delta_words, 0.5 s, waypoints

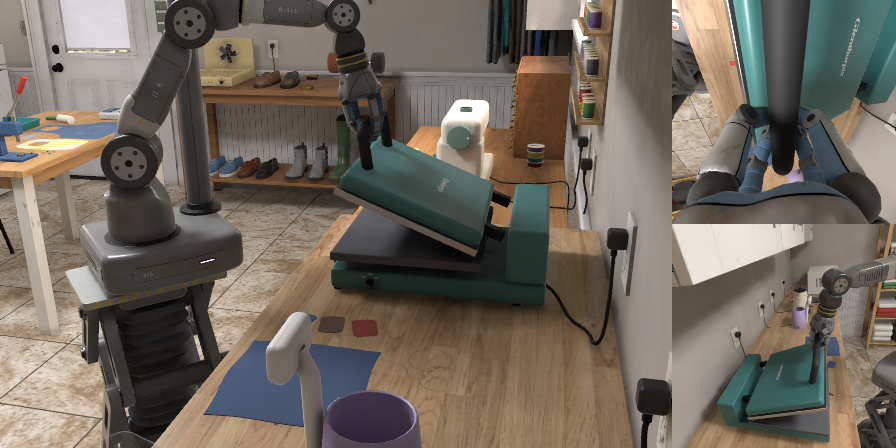R 58 318 1371, 22 97 -7, 48 -17 -86, 0, tips 0 -8 123, 4 0 123, 0 5 124, -5 0 121. Camera 605, -1 34 94, 100 3 0

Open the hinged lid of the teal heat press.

R right 91 up 74 near 26 tipnear 5 cw 1 tipright 22t500525482i466501469m500465468r530501474
